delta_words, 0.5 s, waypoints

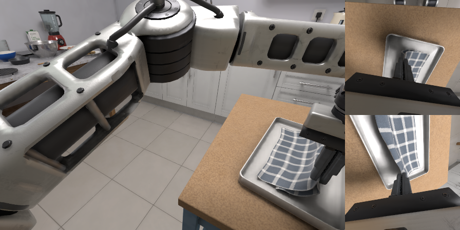R 409 254 359, -21 93 30, -71 -36 60, 2. L 271 254 208, 0 100 0, -75 0 66, 2. Base. Head 28 31. Camera 327, 0 52 85, 100 0 0

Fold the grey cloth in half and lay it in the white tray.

R left 32 up 72 away 25 tipaway 8 cw 1 tipright 4 open 2 L left 30 up 73 away 27 tipaway 0 close 2 B500500500
